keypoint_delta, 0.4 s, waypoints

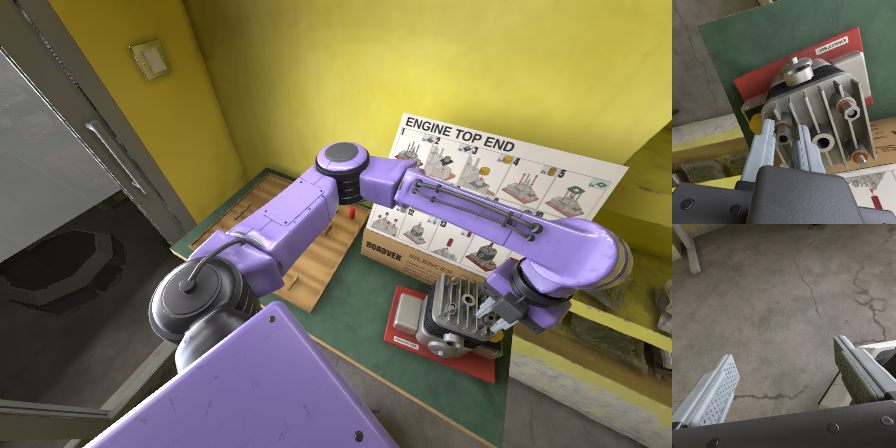R 83 1003 -390, -61 57 -55, -68 0 74, 94. L 285 457 162, 0 100 0, -59 0 81, 21. Base. Head 48 50. Camera 1489, 0 77 64, 100 0 0

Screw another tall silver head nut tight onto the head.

R500500500 L500499500484501459516501541 B500500500
